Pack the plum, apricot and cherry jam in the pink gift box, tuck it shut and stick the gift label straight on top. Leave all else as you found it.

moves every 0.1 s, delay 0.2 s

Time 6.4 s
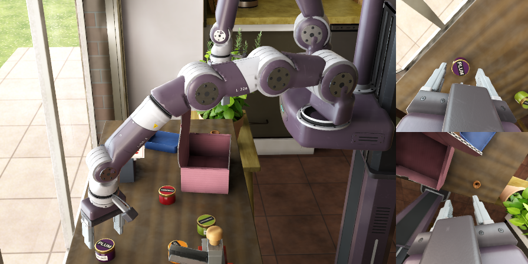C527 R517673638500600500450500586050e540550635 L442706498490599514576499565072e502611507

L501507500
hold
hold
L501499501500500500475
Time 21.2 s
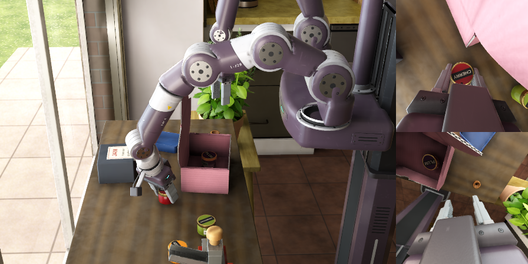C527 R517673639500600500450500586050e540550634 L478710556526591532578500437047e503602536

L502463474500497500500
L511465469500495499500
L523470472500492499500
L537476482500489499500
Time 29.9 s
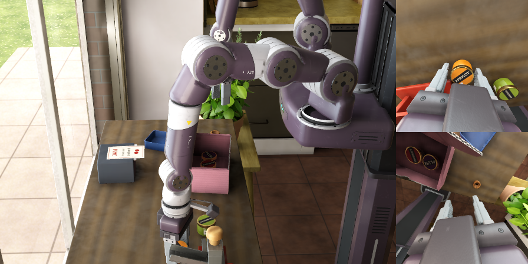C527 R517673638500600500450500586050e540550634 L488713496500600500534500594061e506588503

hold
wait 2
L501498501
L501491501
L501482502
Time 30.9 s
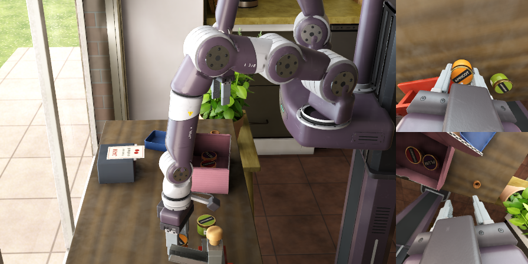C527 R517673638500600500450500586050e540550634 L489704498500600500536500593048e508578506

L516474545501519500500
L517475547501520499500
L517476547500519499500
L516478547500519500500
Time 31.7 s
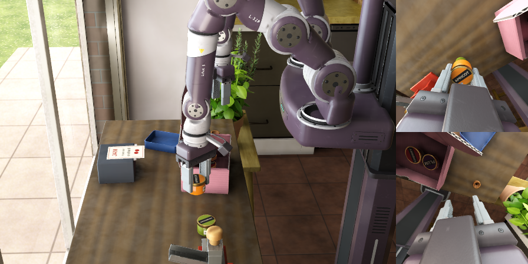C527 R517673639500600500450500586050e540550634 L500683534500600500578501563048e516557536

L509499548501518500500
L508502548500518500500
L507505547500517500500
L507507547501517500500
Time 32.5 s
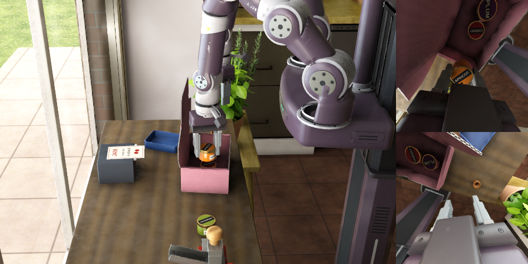C527 R517673639500600500450500586050e540550634 L507685574500600499599500515048e524561566

hold
hold
hold
hold
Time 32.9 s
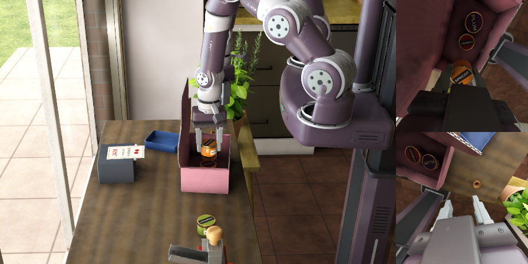C527 R517673639500600500450500586050e540550634 L508685579500600500600500509048e524561568

hold
L501499499
hold
hold
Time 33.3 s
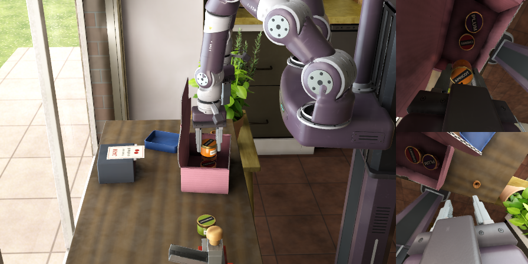C527 R517673639500600500450500586050e540550634 L508686579500600500600500509048e524561568

hold
L499520496
L497540493
L497549493
L499546496
L502535500
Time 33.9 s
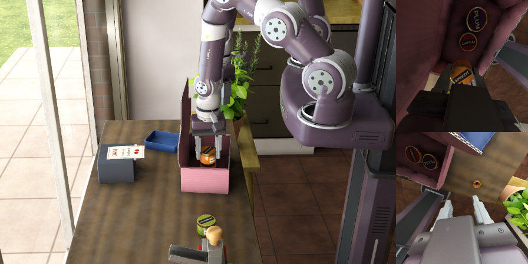C527 R517673639500600500450500586050e540550634 L507697577501600500600500509048e517573570

L502523505
L502513505
L501507503
hold
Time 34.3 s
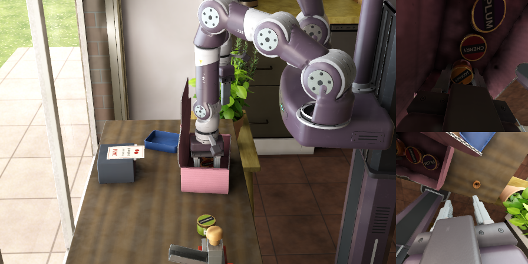C527 R517673639500600500450500586050e540550634 L507711578500600500600500509048e514585573

L501501500500501500511
hold
hold
hold
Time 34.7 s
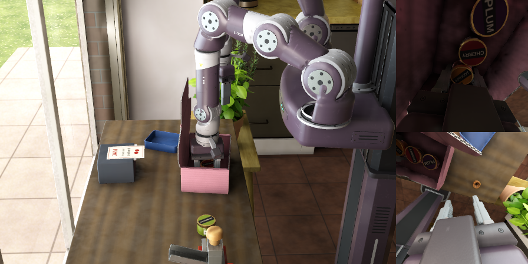C527 R517673639500600500450500586050e540550634 L507712579500600500600500508059e514586574

R500499500500500501500 L501495499
R492498504502497507500 L501476499
R484496509504494514500 L502455498
R480495511505493518500 L503446495501500500500
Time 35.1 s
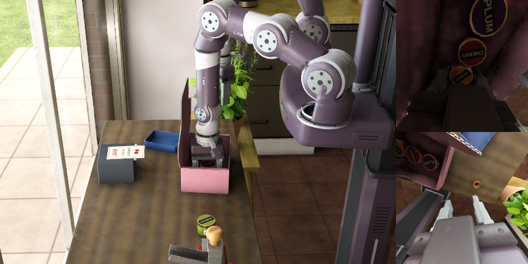C527 R517673639499600500449499586050e541550635 L507710579500600500600500508059e515582573

R479496511505493518500 L502446491502501500500
R477496511506492517500 L500448485504503500500
R474497512506492517500e496505507 L498450479506504499500
R469499512501493517500 L497452474507505499500
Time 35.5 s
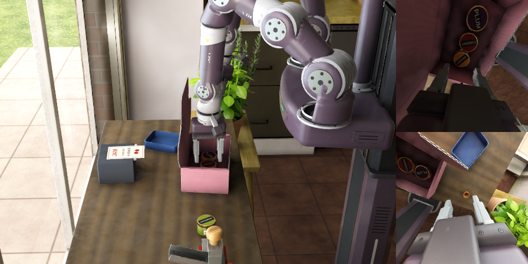C527 R508672644474596505443480580050e544551636 L507688576499600502600501507059e523561564

R465501511494493517500 L496453472508506499500
R465501510490492515500 L492456474508506500500
R467501509488491514500 L486462477507505500500
R469501508487490512500 L474473483506505499500
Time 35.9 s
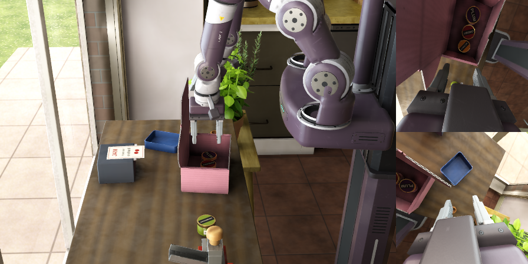C527 R494672649452588499441468574050e538556645 L505668566500599514600500499059e532546547

R472501506486489510500 L463484491505504499500
R476502501486488507500 L464492506504503500500
R482502496487487506500 L474496521503502500493
R489501493486487505500 L489498535
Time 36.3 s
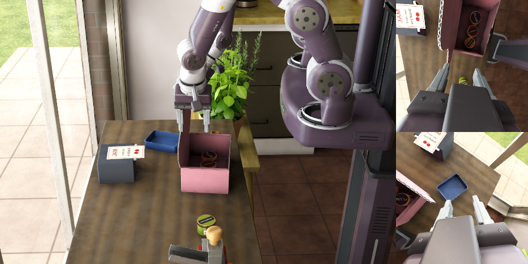C527 R481673652441577475434472570050e532564658 L493658560502597522600499493059e530545540

R494499491485488505500 L500498544501500501480
R497499488486487503500 L505498547
R498500486487486502500 L505499542500500501488
R499501485488484501500 L503499525
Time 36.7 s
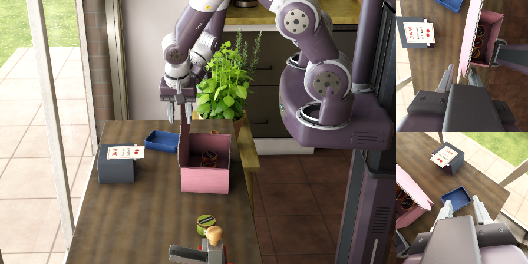C527 R476674648444565449423481561050e529572665 L488657576503597524600500491034e529548549

R500501484490483500500 L501499508501500500478
R502501483492483498500 L501499500
R503501484494482497500
R504501485495482497500
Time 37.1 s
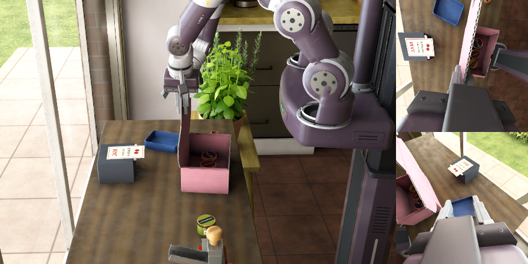C527 R475674642459555427410490543050e524581667 L489657586502597523600500491007e529549553

R504501487497482496500
R503501488499483496500
R503501490500486497500
R502500494500492498500
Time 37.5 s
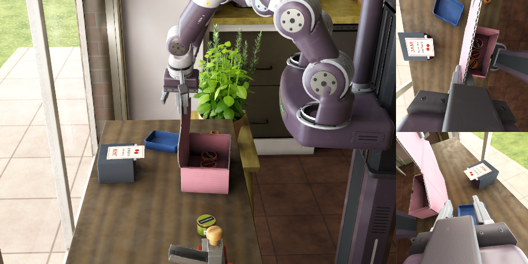C527 R477675637484553416402498518050e519589665 L489657586502597523600500491007e530549553

hold
hold
R501499499
hold
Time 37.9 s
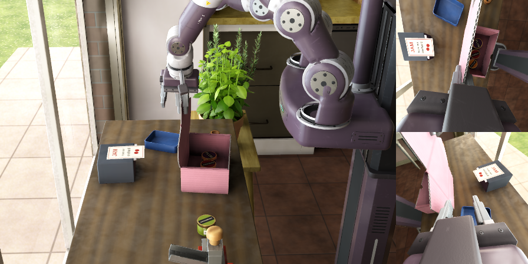C527 R477676635494553415400500508050e518591664 L489657586502597523600500491007e530549553

hold
R501499498
R500499497
hold
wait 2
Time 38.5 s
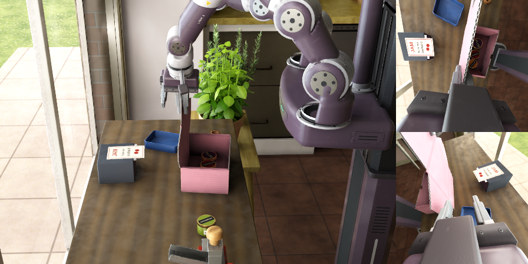C527 R477676634494553415400500508050e518591664 L489657586502597523600500491007e530549553

R509498498 L501500499
R518498496
R523498494
R524498492
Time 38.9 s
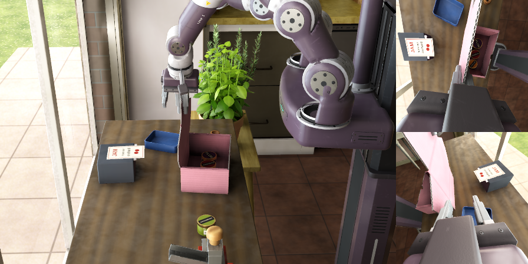C527 R480676634493553415400500508050e519589664 L489657586502597524600500491007e529549553

R524498488500499500500
R524498483
R520498476
R514497472
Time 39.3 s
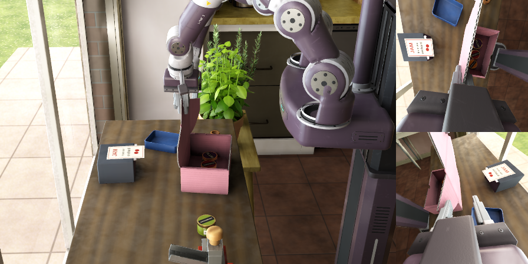C527 R490675630493553415400500508050e521583663 L489657586503597524600500490007e529549553

R507496471500500500500
R503495471
R500495473
R498497476500500500482
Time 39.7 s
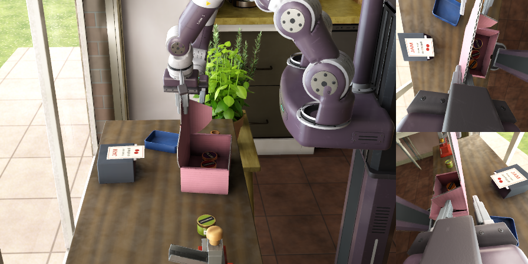C527 R494674618493553416400499507050e520579657 L489657585502597524600500491007e529549553

R496498485
R495499495500500500472
R496499500
R497499500
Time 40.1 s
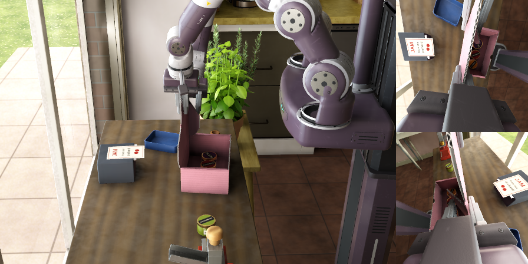C527 R492674611494553416400500507018e518579652 L489657585502597524600500491007e529549553

hold
hold
hold
R501499500500500500482 L501501499500500500526
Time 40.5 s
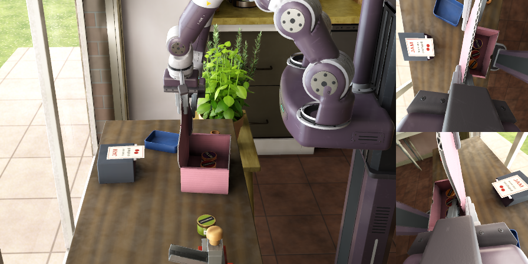C527 R491674611494553416400500507018e518579652 L489657585502597524600500491007e529549553

hold
L501500499
hold
hold
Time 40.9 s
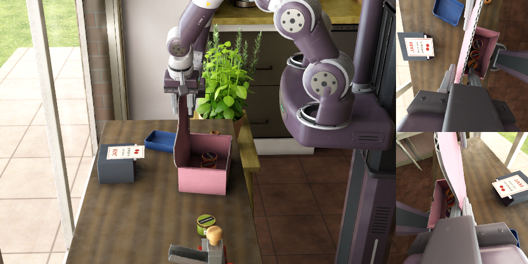C527 R491674612494553415400500507007e518579652 L489658585502597524600500492033e529549553

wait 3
R501500500
hold
hold
L496499477
L491499455
L487500450502499499500
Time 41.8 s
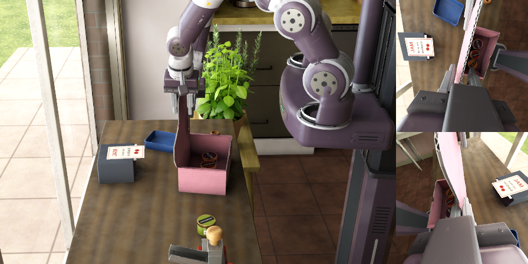C527 R491674612494553415400500507007e518579652 L489657584502597524600500491033e529549551

L484502456503497498500
L478505469507494496500
L475509482510491495477
L479516490509492496500
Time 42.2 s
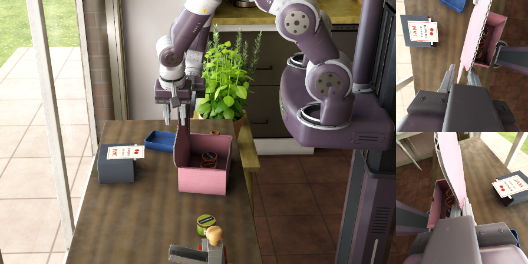C527 R491674612494553416400500507007e518579652 L482658565503596528600498495033e523551540

L487523494507493497472
L499528496504496498500
L511529496502498499500
L521521495501497499500
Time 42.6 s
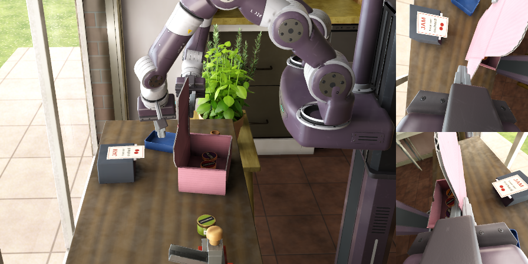C527 R491674612494553416400500507007e518579652 L475666561506591540600491505000e514561535

L528511493502495498500
L533506493503493497500
L534505495505491495500
L533504504506489492500
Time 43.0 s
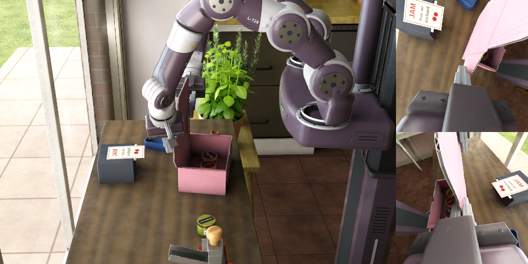C527 R491674612494553415400500507007e518579652 L484674559506590544599489510000e515562532

R499500500500502501500 L531504514507488491500
R501500500500502503500 L526504522506489492500
R504500500500502506500 L522504525506491494500
R507501500501502510500 L518505520504494497500
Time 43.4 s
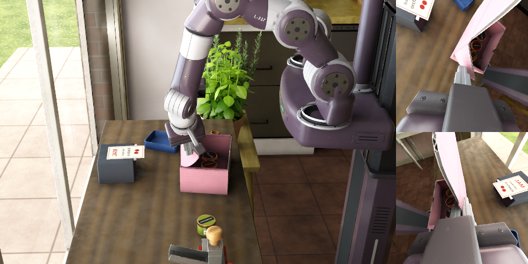C527 R492674611495553416400499505007e518579652 L496676562506585553594477525000e516562531

R510502499501502514500 L515506511503497500500
R511502499501502515500 L513507505
R511503499501502515500 L511508501501500502500
R510504499500501514500 L509508499500500503500
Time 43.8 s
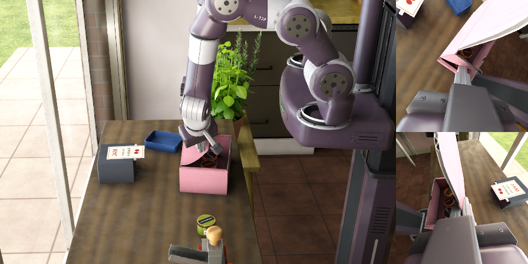C527 R495674611485553416402482506007e521577654 L503679568505582557591473531000e516565534

R510504499500501513500 L507508498500500503500
R509504499500501513500 L506508499500500503500
R508504499500501511500 L506507499
R506503499499501507500 L504504499500500501500
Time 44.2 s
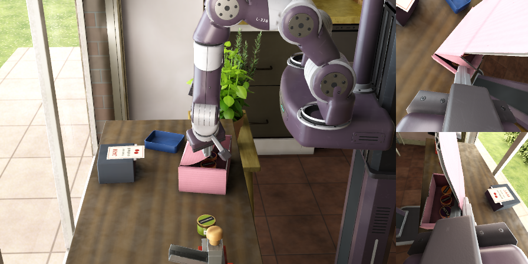C527 R499675611474550417408462506007e523579656 L506683568501582558592476531000e516568533

hold
R501501499499500500500
hold
hold
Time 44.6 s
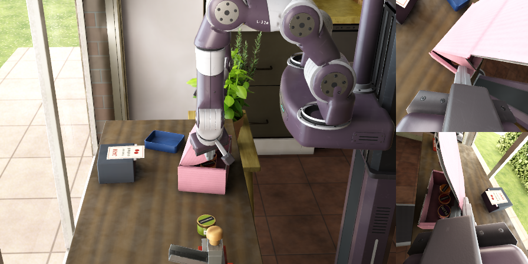C527 R501676611470548418411454506007e523580657 L508684568500582558592478531000e516569533

L493481490
L485463481499499499500
L483454484496497497500
L483451493493496494500
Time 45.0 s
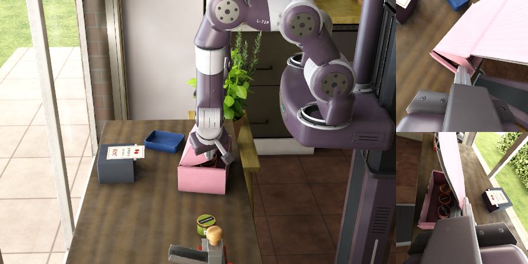C527 R501676611470548417411454506007e523580657 L505679565500582557592478532000e519562530

L483450501491495493500
L486452507490495493500
L496463519493496495500
L507475531496498497500
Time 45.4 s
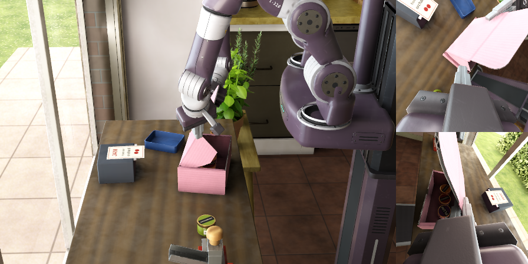C527 R501676611470548417411454506007e523580657 L498659562503587549588475540000e530546534

L517489538498499498500
L522500540
L523505539
L522507536
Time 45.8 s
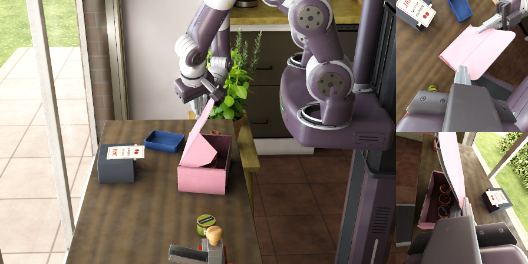C527 R501676611470548417411454506007e523580657 L502650576505590543586474544000e537542543

R501501500 L520507532
R501501500500501501500 L518507531
L517508530
R500501500500502501500 L518510527
